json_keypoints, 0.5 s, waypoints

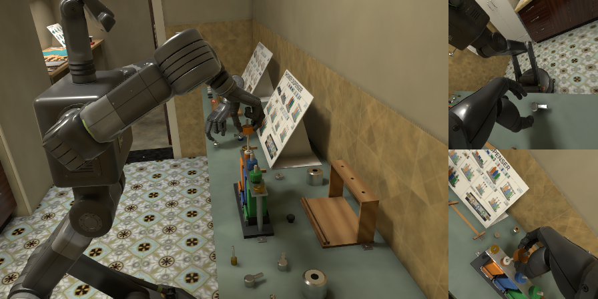R 440 21 1063, 3 -4 -100, 97 26 2, 25, tips 15 26 124, 24 66 125, 6 67 126, -10 43 55, -22 42 51. L 362 410 878, 0 0 -100, 82 57 0, 46, tips 15 -17 124, 24 -77 126, 6 -77 125, -10 -40 66, -21 -39 60. Base. Camera 315 -964 1470, 5 90 -43, 99 -8 -7
{"right": {"points": [436.6, 25.4, 1183.1, 417.7, 15.3, 1062.9, 461.6, 27.0, 1063.6], "thumb": [15.5, 25.9, 124.4], "index": [23.9, 65.7, 125.3], "middle": [6.1, 67.1, 126.0], "ring": [-10.3, 42.9, 55.4], "little": [-22.1, 41.5, 50.5]}, "left": {"points": [361.6, 409.6, 997.8, 388.6, 428.3, 877.8, 334.5, 390.8, 877.8], "thumb": [15.2, -16.6, 124.4], "index": [23.5, -77.3, 125.7], "middle": [6.5, -77.4, 125.4], "ring": [-10.1, -40.1, 65.8], "little": [-21.2, -39.3, 59.7]}, "base": [0.0, 0.0, 0.000]}

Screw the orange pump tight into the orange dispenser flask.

{"right": {"points": [436.1, 25.5, 1128.1, 424.7, 17.4, 1007.9, 453.8, 25.2, 1008.4], "thumb": [15.8, 37.9, 121.4], "index": [23.2, 60.5, 124.2], "middle": [6.1, 59.2, 123.2], "ring": [-10.6, 42.4, 55.8], "little": [-21.7, 41.5, 50.5]}, "left": {"points": [361.7, 409.7, 997.8, 388.9, 428.5, 877.7, 334.3, 390.7, 877.8], "thumb": [15.3, -15.8, 124.6], "middle": [6.5, -77.2, 125.4], "ring": [-10.2, -40.5, 65.8], "little": [-21.6, -39.4, 59.1]}, "base": [0.2, 0.2, 0.001]}
